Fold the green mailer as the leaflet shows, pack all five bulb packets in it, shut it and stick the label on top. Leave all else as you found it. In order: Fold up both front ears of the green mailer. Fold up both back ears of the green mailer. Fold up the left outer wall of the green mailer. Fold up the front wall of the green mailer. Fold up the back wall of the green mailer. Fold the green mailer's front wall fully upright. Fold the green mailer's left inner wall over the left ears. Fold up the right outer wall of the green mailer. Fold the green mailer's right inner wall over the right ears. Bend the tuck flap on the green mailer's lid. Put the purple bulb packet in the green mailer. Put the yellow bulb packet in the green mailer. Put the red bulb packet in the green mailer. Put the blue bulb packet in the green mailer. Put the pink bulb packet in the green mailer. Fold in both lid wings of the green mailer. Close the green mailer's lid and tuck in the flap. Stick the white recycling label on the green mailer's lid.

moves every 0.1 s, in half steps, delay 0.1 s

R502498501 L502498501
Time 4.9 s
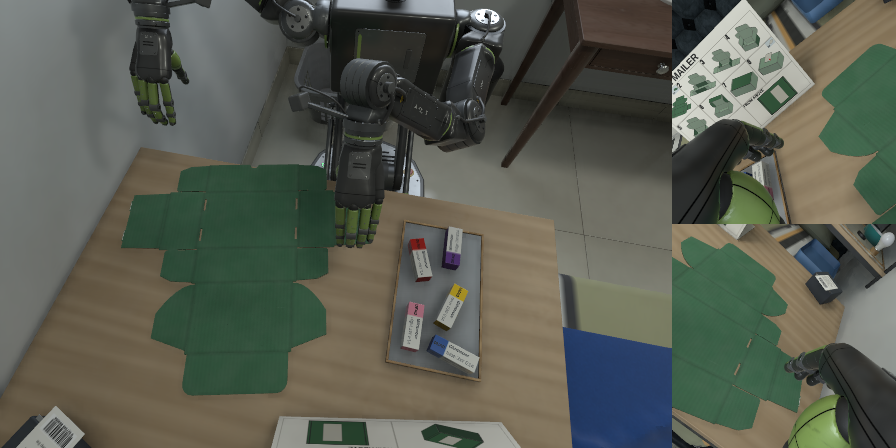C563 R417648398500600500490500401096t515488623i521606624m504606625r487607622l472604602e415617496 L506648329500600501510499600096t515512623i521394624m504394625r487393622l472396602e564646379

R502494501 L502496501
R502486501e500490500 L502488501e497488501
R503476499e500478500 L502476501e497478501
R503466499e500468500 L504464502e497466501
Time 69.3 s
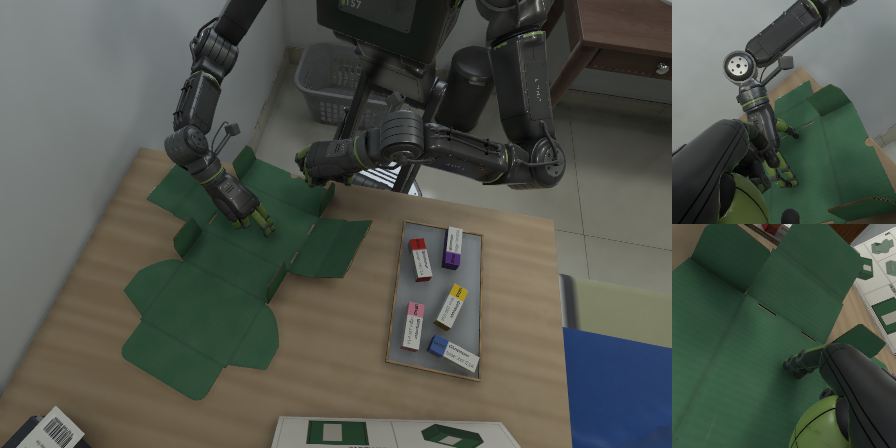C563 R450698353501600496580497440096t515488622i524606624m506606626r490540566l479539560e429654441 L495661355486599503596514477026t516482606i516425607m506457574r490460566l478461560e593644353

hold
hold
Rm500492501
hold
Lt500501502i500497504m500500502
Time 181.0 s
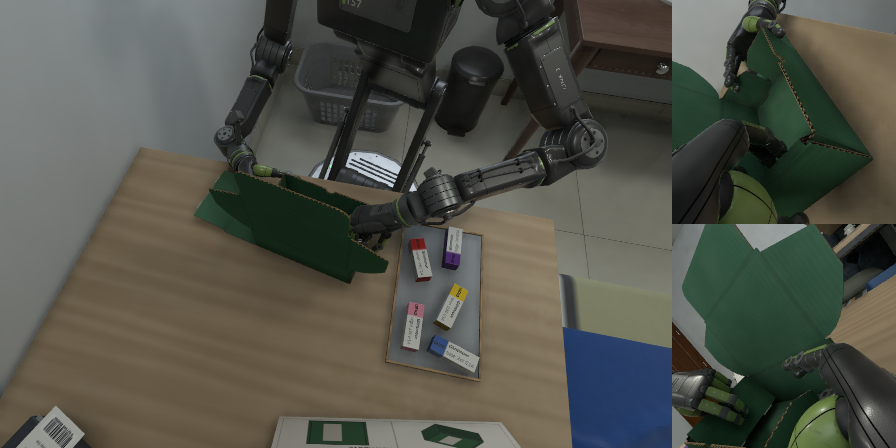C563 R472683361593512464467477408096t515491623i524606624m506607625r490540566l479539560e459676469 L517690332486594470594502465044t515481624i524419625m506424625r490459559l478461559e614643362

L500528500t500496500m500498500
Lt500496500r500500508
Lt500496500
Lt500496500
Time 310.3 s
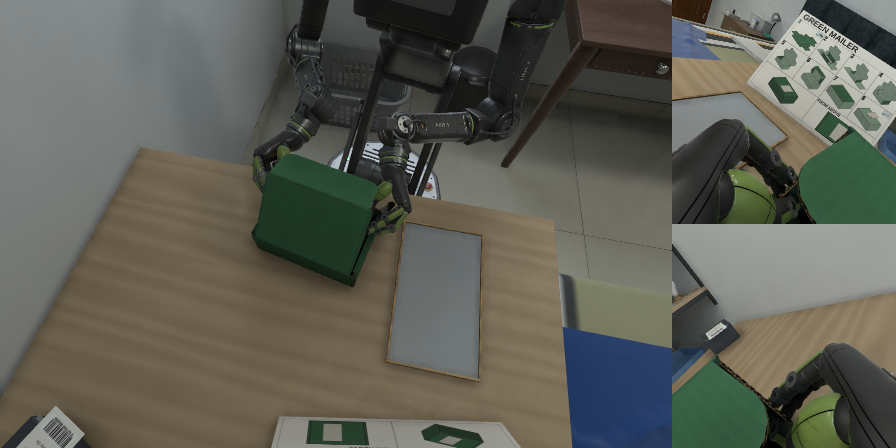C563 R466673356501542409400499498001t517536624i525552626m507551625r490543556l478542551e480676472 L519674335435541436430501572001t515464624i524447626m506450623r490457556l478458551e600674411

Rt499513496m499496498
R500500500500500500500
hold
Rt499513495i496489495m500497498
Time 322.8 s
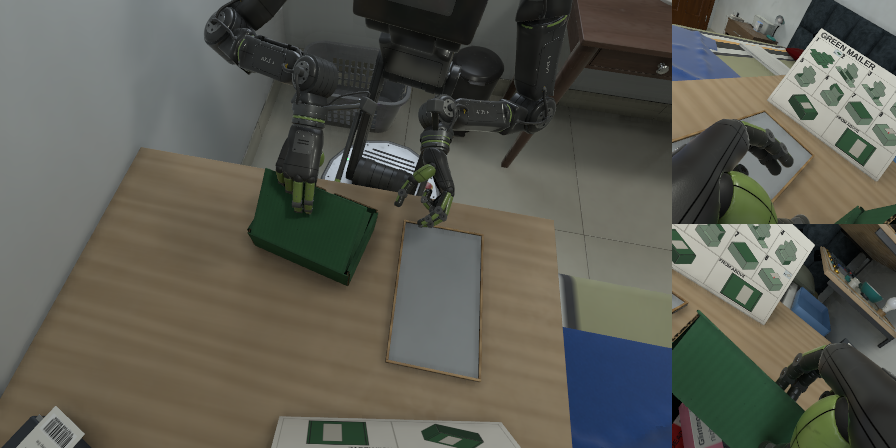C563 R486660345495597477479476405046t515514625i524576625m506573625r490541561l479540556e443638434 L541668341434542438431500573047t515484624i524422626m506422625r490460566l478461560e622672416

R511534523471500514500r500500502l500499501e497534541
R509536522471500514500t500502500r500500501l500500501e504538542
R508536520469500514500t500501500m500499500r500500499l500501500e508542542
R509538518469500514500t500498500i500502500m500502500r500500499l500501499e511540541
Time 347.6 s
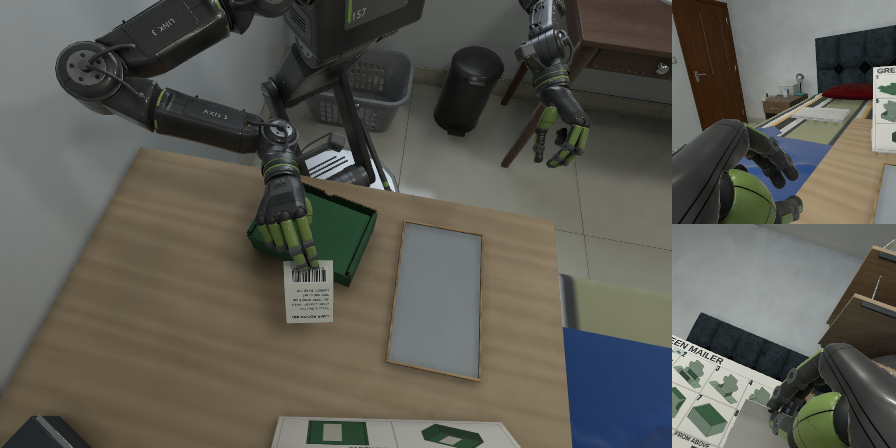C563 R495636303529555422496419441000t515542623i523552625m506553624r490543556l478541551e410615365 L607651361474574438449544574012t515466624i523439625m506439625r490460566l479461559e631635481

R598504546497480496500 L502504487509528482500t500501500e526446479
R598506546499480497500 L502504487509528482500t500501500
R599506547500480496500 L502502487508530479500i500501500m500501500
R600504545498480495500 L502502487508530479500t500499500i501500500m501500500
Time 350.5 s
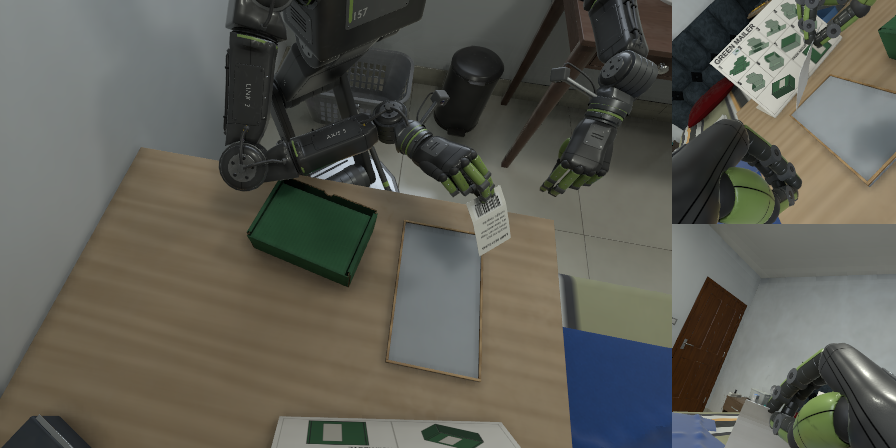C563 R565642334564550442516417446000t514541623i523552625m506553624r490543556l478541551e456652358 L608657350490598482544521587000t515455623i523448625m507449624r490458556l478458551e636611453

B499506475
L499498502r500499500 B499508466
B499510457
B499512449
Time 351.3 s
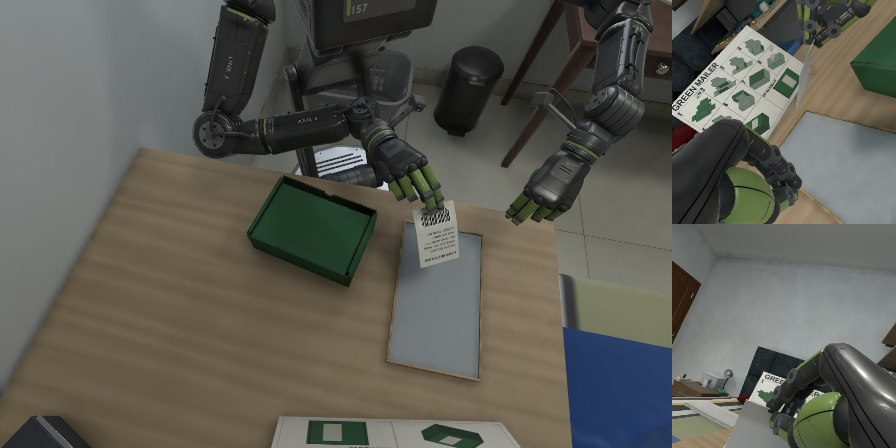C563 R539642328547550428502417444000t514541623i523552625m506553624r490543556l478541551e442652377 L585657332486598485565521573000t515455623i523448625m507449624r490457556l478458551e638611428

B499518421
B498518419
B498518418
B499519419
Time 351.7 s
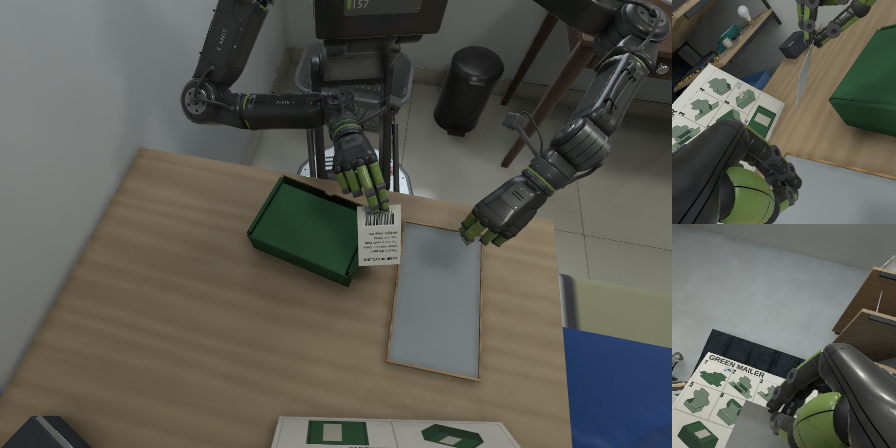C563 R515642329529550419489417445000t514541623i523552625m506553624r490543556l478541551e432652399 L560657322482598489581521555000t515455623i523448625m507449624r490457556l478458551e635611403

B499519420
B499518423
B499516427
Rm500496498 B499515432
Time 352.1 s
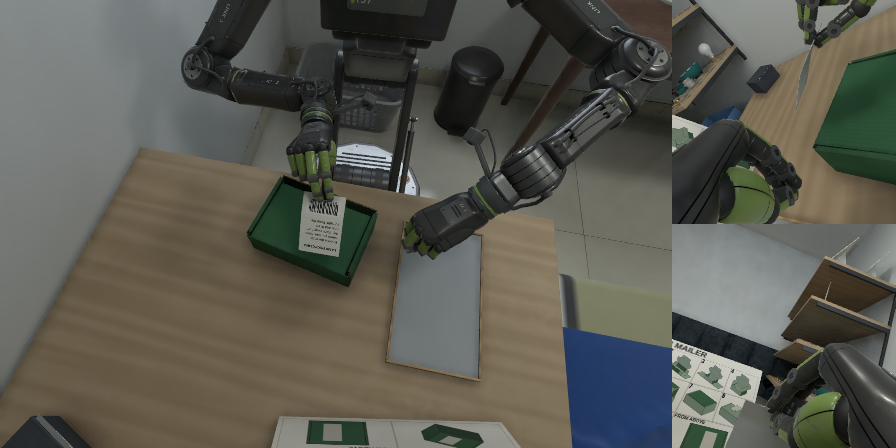C563 R493642335509550414476417449000t514541623i523552625m506553624r490543556l478541551e428652423 L535657318480598493591521535000t515455623i523448625m507449624r490457556l478458551e625611379

B499514438
R498498504 B499513445
B499511453
B499508462
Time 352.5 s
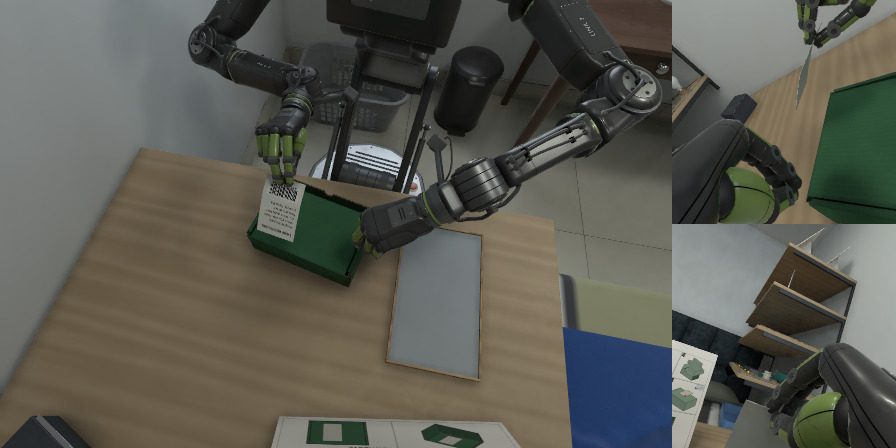C563 R475642344492550414467417455000t514541623i523552625m506553624r490543556l478541551e429652446 L513657319479598497596521517000t515455623i523448625m507449624r490457556l478458551e612611359

B499506471
B499504481
B500502491
hold
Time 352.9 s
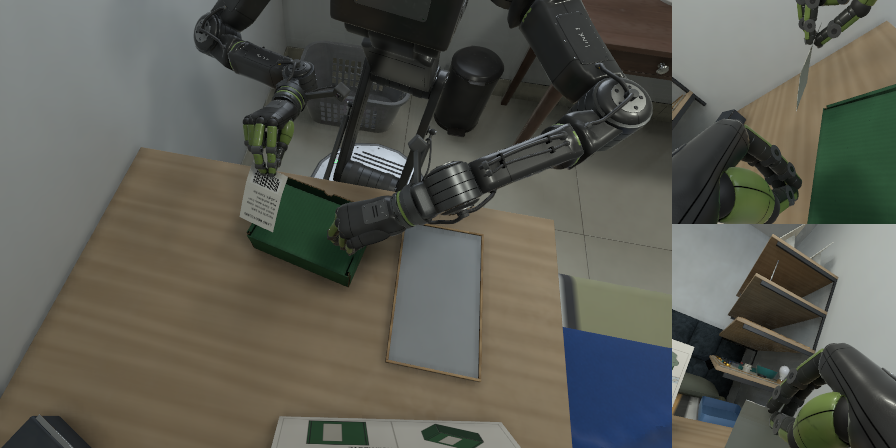C563 R470642348487550415464417457000t514541623i523552625m506553624r490543556l478541551e430652452 L506657320479598498597521511000t515455623i523448625m507449624r490457556l478458551e607611354

hold
hold
hold
R527518500500498500500
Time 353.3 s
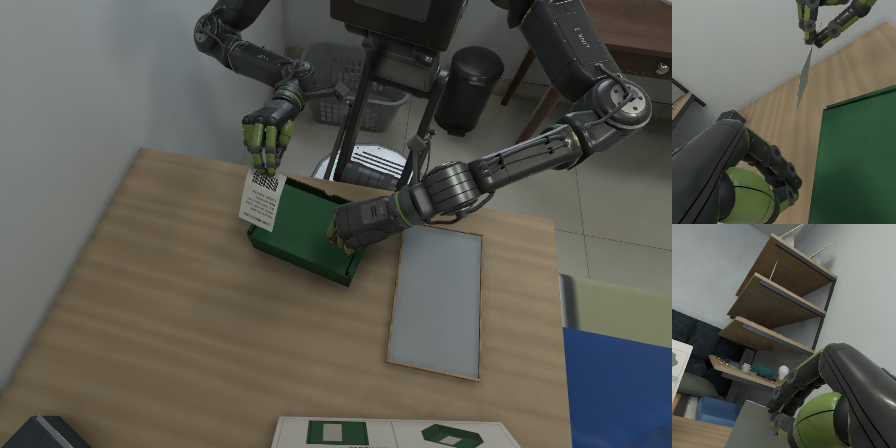C563 R469642348487550415464417457000t514541623i523552625m506553624r490543556l478541551e430652452 L506657320479598498597521511000t515455623i523448625m507449624r490457556l478458551e607611354

R553538497498496499500
R564548496498496499500
R560546496498496499500e541528485
R546544496e530520488
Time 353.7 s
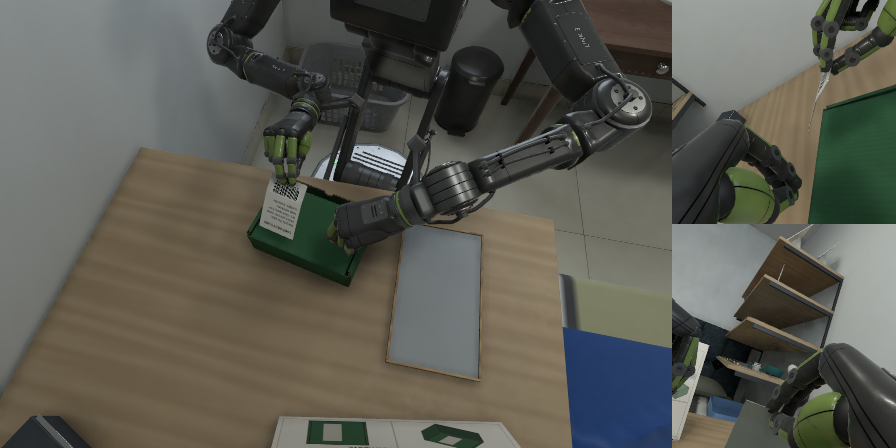C563 R481651347489550414465417457000t514541623i523552625m506553624r490543556l478541551e438659450 L506657320479598498597521511000t515455623i523448625m507449624r490457556l478458551e607611354

R530540499
R513538504500498500500
R506536510
R505532513497500501500
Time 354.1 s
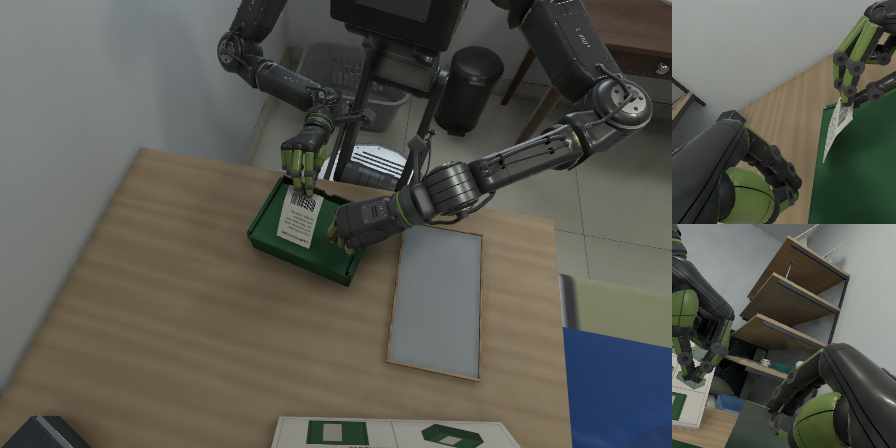C563 R485659347490550414465417456000t514541623i523552625m506553624r490543556l478541551e442661450 L506657320479598498597521511000t515455623i523448625m507449624r490457556l478458551e607611354

R508528520 L496500504
R508526520495500502500 L476510517
R508528520494500504500 L456522530
R506530519494502504500e507506508 L444528537
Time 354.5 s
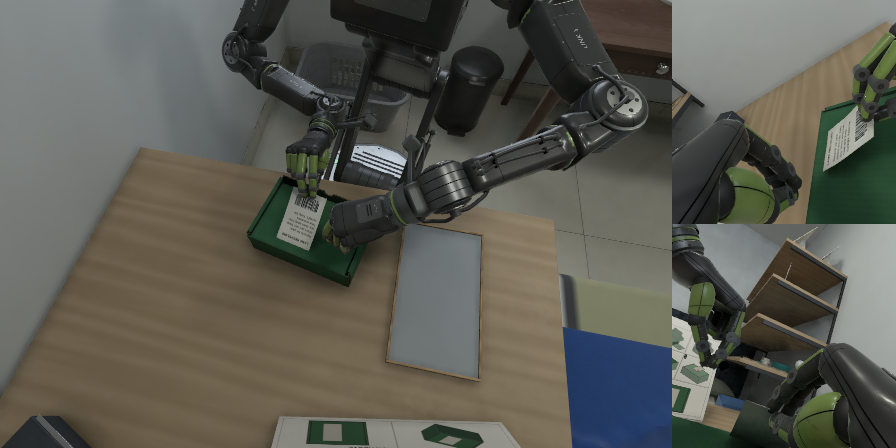C563 R487665350489547412466415459000t514541623i523552625m506553624r490543556l478541551e443664454 L503659322479598498597521511000t515455623i523448625m507449624r490457556l478458551e606612354

R505530516494502504500 L442528536498498499500
R505528513494502504500 L447526530
R504526511495500502500 L454524524
R503520508495500502500 L458524522
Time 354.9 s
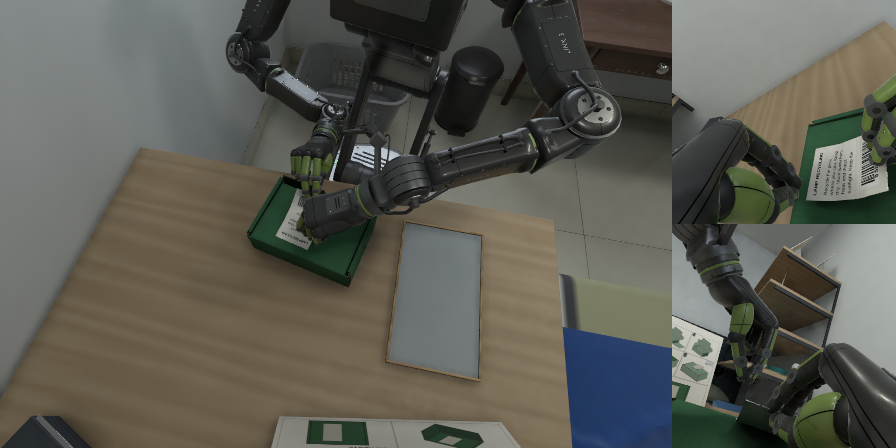C563 R488672353487543410468413463000t514541623i523552625m506553624r490543556l478541551e445665456 L491665329480598498597520511000t515455623i523448625m507449624r490457556l478458551e597614352

R502512505 L461520521
L476512513e474504498
Le492496498
hold
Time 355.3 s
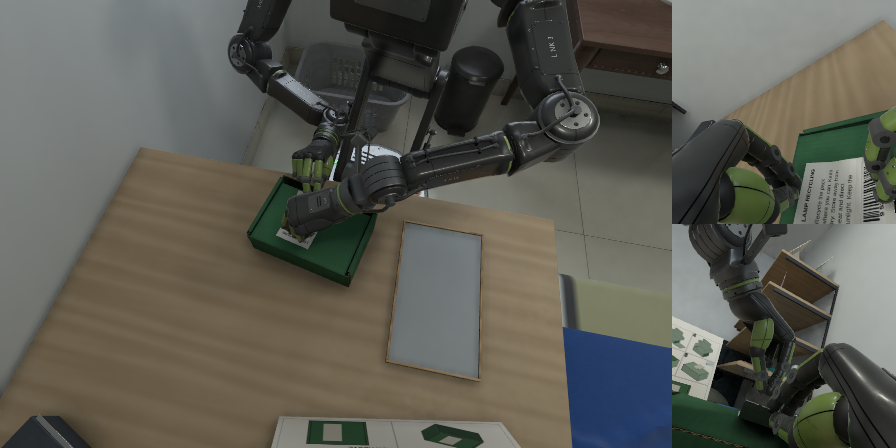C563 R488674354487541410468412465000t514541623i523552625m506553624r490543556l478541551e446666456 L484669331480598498597520511000t515455623i523448625m507449624r490457556l478458551e590616352

L501496503
hold
hold
hold
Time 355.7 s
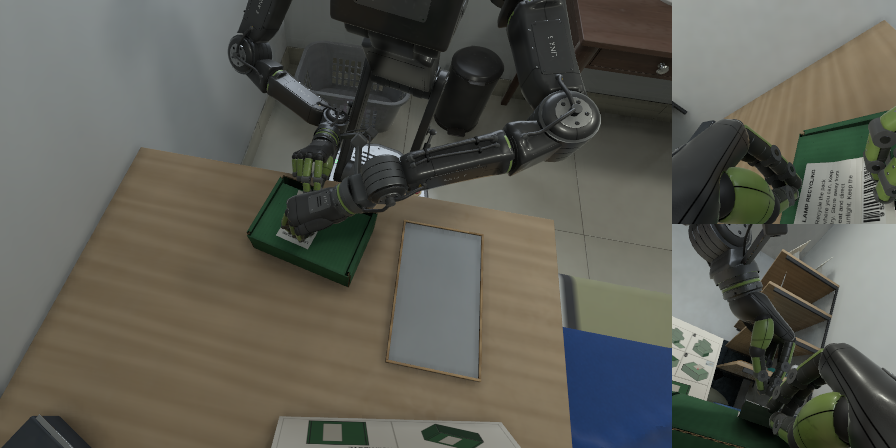C563 R488674354487541410468412465000t514541623i523552625m506553624r490543556l478541551e446666456 L484669332479598498597521511000t515455623i523448625m507449624r490457556l478458551e590616352

hold
hold
L492522507
L485546513
L488548512
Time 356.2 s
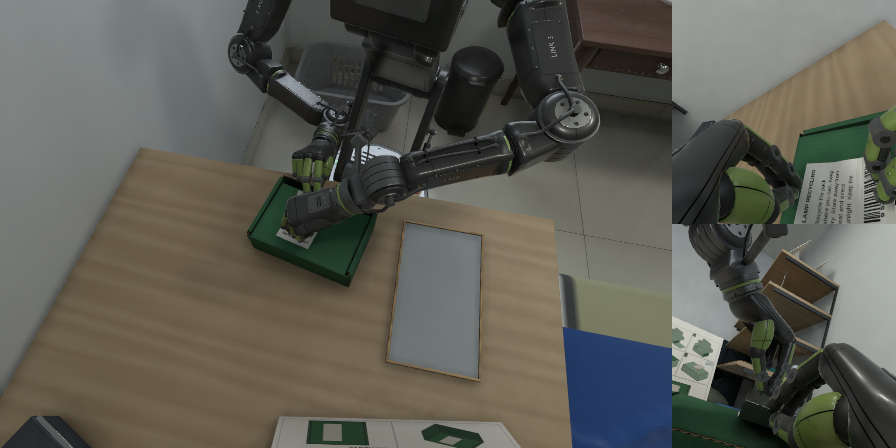C563 R488674354487541410468412465000t514541623i523552625m506553624r490543556l478541551e446666456 L483672332480598498597521511000t515455623i523448625m507449624r490457556l478458551e588618352

L496530504
Rt502509497i499494497 L501514503
hold
L501506503
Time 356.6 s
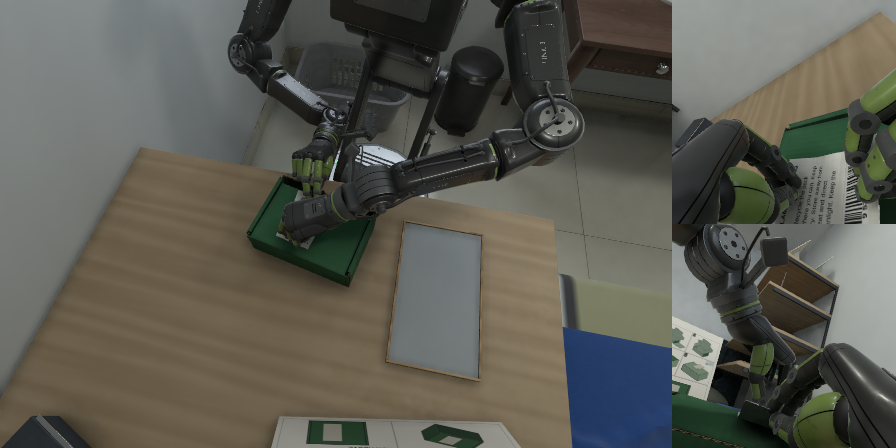C563 R488674354487541410468412465000t514541623i523552625m506553624r490543556l478541551e446666456 L482678333479598497597521511000t515455623i523448625m507449624r490457556l478458551e587620353

hold
hold
L501506503
L501508503
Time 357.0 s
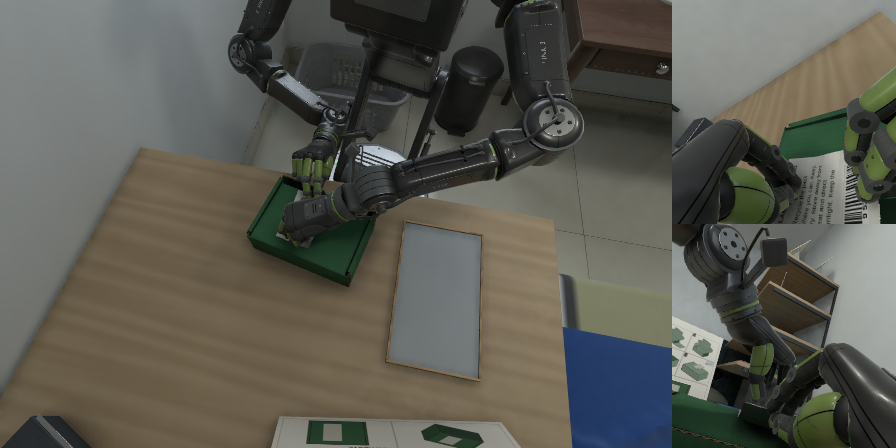C563 R488674354487541410468412465000t514541623i524551624m506554624r490543556l478541551e446666456 L482678333479598497597521511000t515455623i523448625m507449624r490457556l478458551e587620353

L501510503
hold
L501512503
hold
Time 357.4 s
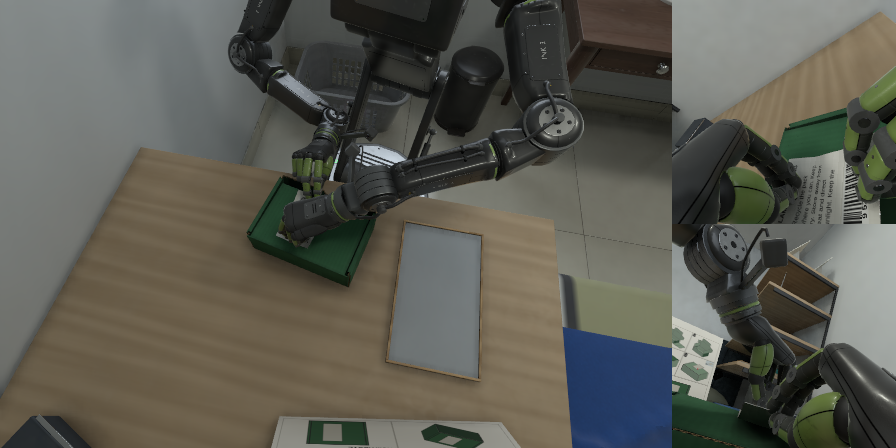C563 R488674354487541410468412465000t514541623i524551624m506554624r490543556l478541551e446666456 L482678333479598497597521511000t515455623i523448625m507449624r490457556l478458551e587621353

hold
hold
hold
Rt501505499i499498499m500498499
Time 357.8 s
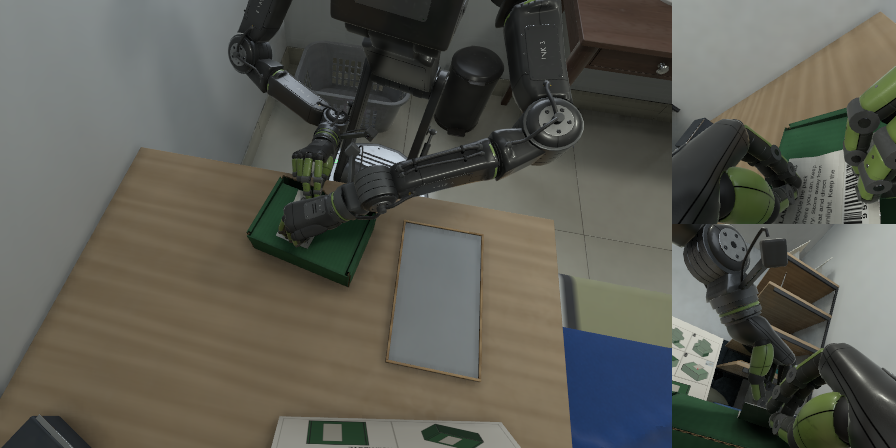C563 R488674354487541410468412465000t514541623i524551624m506554624r490543556l478541551e446666456 L482678333479598497597521511000t516455623i523448625m507449624r490457556l478458551e587621353

Rt501500500i500499500m500499500
Rt500498500i500502500m500502500
Rt500496500i500504500m500504500
Rt500495500i500505500m500505500
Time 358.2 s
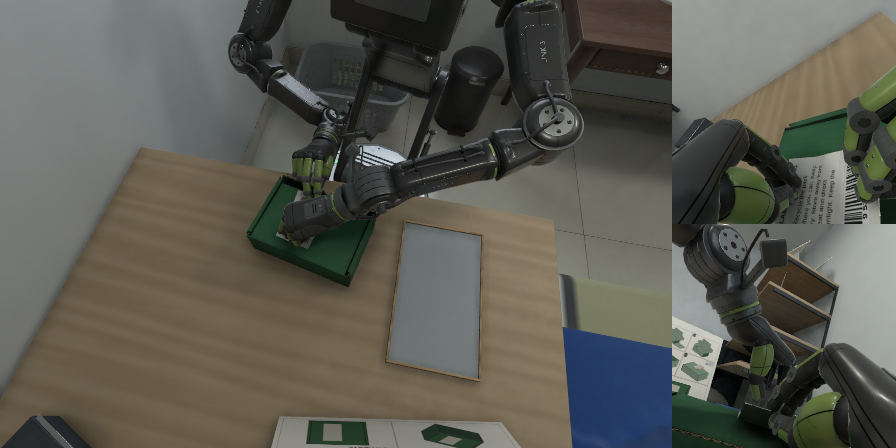C563 R488674354487541410468412465000t514540624i524552625m506555624r490543556l478541551e446666456 L482678333479598497597521511000t516455623i523448625m507449624r490457556l478458551e587621353

Rm500503500
hold
Rt501498500
R502498505t502497500i500503500m500502500r500499502l500498502
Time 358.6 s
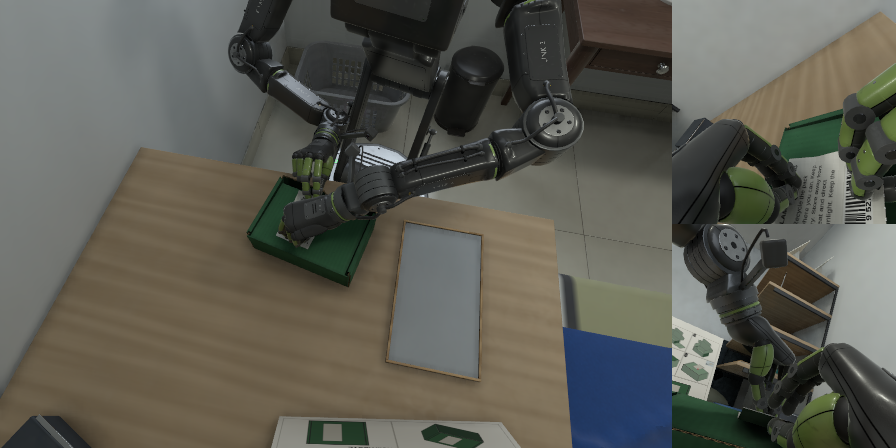C563 R488674354487541410468412465007t513536624i524557625m506558624r490543556l478541551e446666456 L482678333479598497597521511000t516455623i523448625m507449624r490457556l478458551e587621353

R504496511t502496500i500504500m500502501r500498506l500498505
R508494515t502496500i500504500m500503501r500499505l500499504
R512492521t503497500r500499503l501500503
R513492527i500502501r500498503l501500502 L503510504
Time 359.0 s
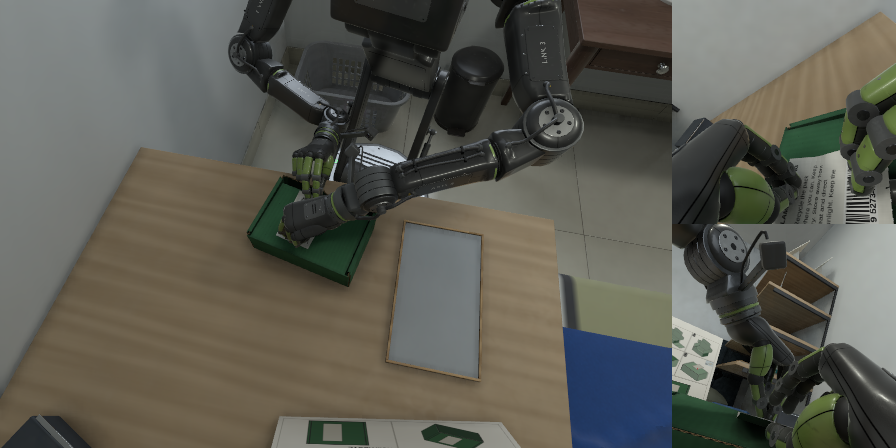C563 R489674354487541410468412465015t513531624i524560625m506560625r490541560l478540555e446666457 L482678333479598498597521511000t516454623i523447626m507449624r490457556l478458551e587621353

R515490532r500498504
R517492538t502501500r500499503l500500502
R519490538r500500502l500500502 L503512499
R513492529t500502500r500501501
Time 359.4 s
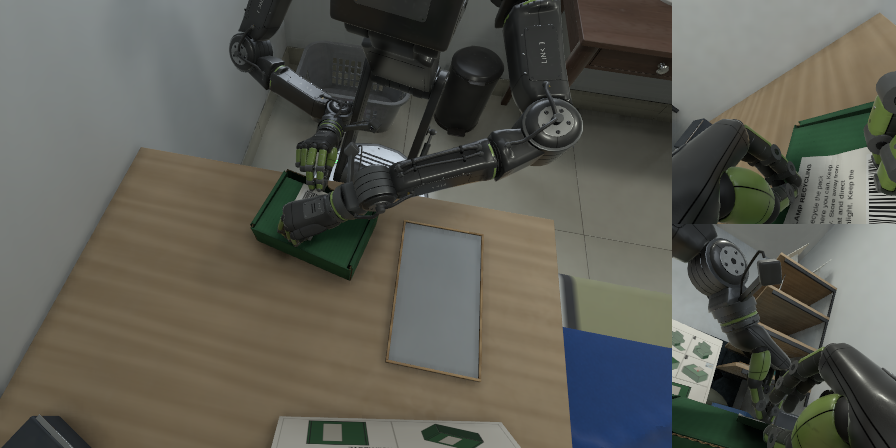C563 R491673360487541410469412465018t516529624i524562626m506562625r490539564l479540557e447667460 L481678333479598498597521511000t516453623i524447626m507449624r490457556l478458551e587621353

R505496512t499502500r500501501
Rr500501501l500500501
R500500500
hold
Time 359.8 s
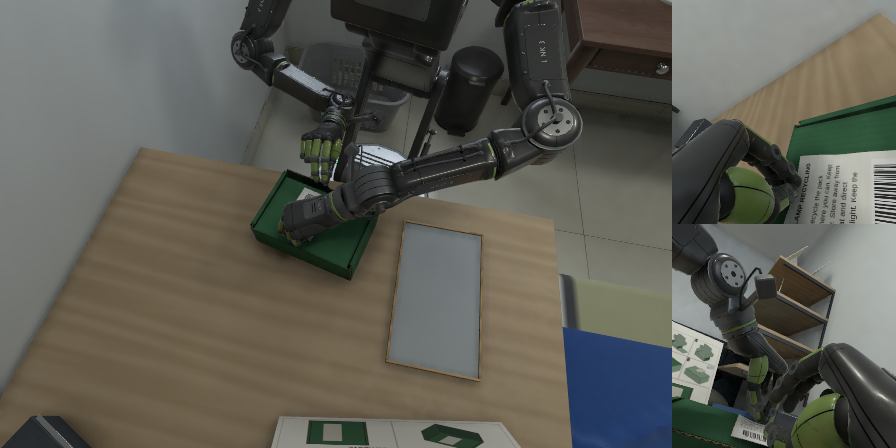C563 R493672364487541410468412465016t515531624i524562626m506562625r490540566l478540559e447668462 L481678333479598498597521511000t516453623i524447626m507449624r490457556l478458551e587621353

hold
R479482521t500497500i500503499m500504500e476486513 L511504514501502498500
R458466539t500494500i500506499m500507500e453474532 L518496531501504498500
R448456550t500494500i500506500e446468542 L522494545
R452456552t500494500i500506500m500505500e449466544 L523496549
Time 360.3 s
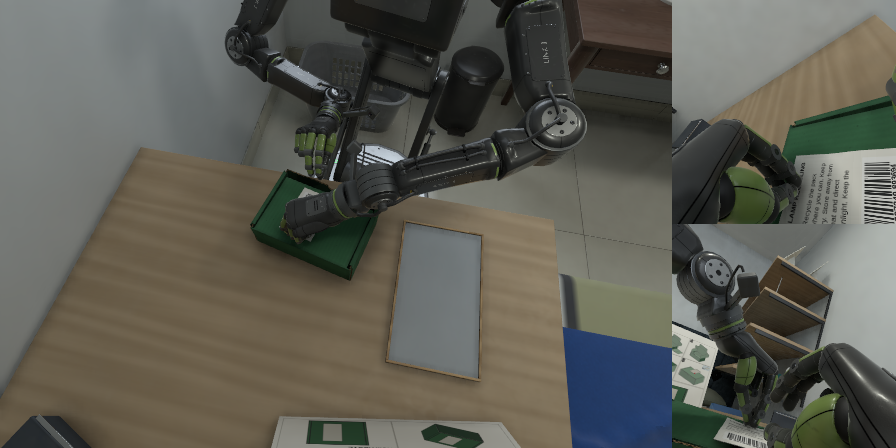C563 R489669367487541410468412465021t515529624i524565625m506565625r490540566l478540559e442665466 L483678336479598498597521510000t516453623i524447626m507449624r490457556l478458551e589620353

R455458551t500495500i500505500m500505500e451462545 L516506535
R454458548t500494500i500505500m500505500e454460544 L509518518
R452460548t500495500i500505500m500505500e453454546 L504520506
R454462544e456452543 L502522505
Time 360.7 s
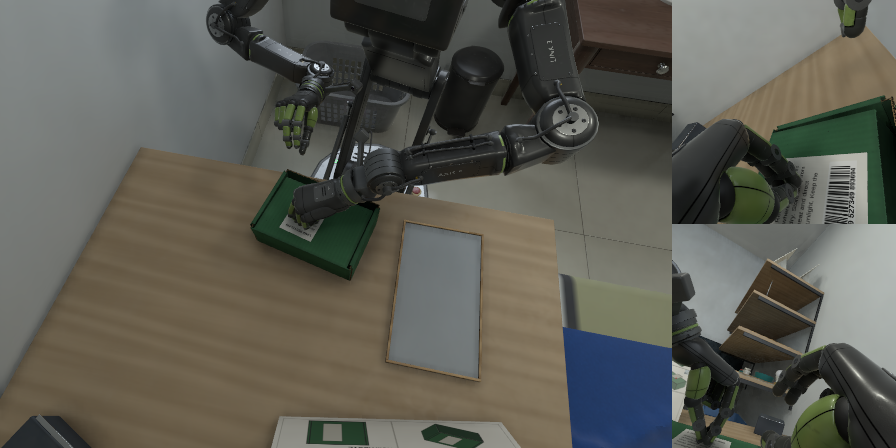C563 R479660378487541410469412465035t515522624i524572625m506572625r490540566l478540559e431657475 L486678342479598498597521510000t516453623i524447626m507449624r490457556l478458551e593621353

R471476528t500498500
R489492508
hold
hold
